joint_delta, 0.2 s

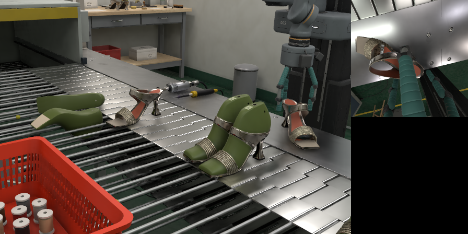R joints 7 -66 52 139 4 -13 32, 340 182 81, 0 0 -100, 49 -87 0, 103. Torso joints 862. Camera 1423 945 485, -58 -74 -34, -79 61 3

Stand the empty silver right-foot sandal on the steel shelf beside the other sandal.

R561450395524480596461500 T498
